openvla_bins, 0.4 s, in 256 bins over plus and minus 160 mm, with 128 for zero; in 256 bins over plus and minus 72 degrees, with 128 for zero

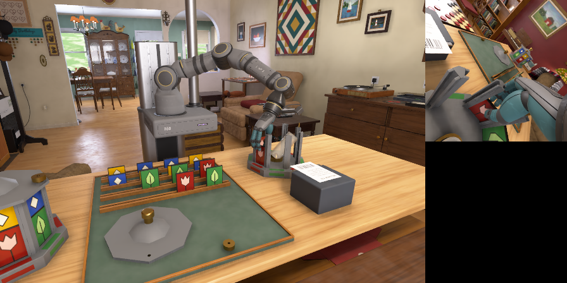R 166 16 852, -2 94 34, -78 19 -59, 18, tips 13 24 105, 18 55 106, 3 54 105. Base. Camera 381, -2 -95 -32

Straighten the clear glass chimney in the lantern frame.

129 92 116 128 125 127 56 128 128 128 128 128 128 128 128 128 128 128 128
